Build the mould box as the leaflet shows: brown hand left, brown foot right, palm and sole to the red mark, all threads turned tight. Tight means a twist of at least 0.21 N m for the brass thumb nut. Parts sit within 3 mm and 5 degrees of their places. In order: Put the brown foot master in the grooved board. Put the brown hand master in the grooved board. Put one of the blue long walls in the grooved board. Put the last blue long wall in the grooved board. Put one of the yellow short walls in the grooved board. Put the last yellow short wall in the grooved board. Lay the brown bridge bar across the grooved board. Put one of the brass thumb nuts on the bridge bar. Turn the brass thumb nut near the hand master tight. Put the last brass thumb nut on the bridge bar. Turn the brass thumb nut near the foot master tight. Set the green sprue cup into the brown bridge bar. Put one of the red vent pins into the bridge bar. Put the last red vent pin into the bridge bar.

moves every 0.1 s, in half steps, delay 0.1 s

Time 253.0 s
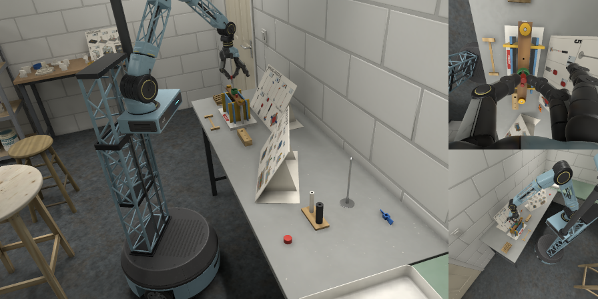C531 R490691775501600500597499525008t500483676i530595676m500515678r470595676e426547713

R500546506
R499522499
R499506499
hold
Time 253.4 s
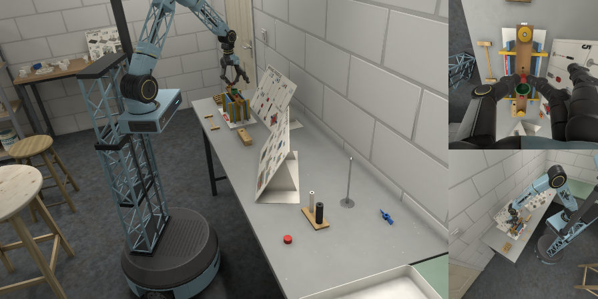C531 R490701777500600500597500525008t500483676i530595676m500515678r470595676e429552719

hold
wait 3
R500502497
R500506497501498499500
R500510500
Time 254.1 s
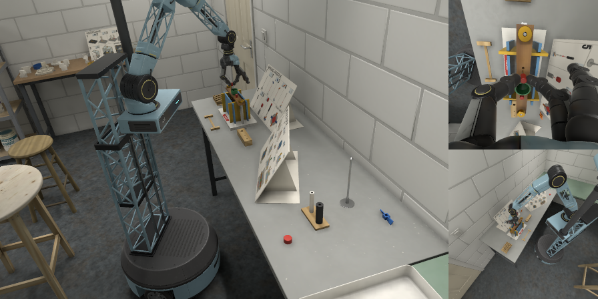C531 R490701777501600500597499526008t500483676i530595676m500515678r470595676e429552718

R500510500503500497500
R499510499
R499510499
R500508500
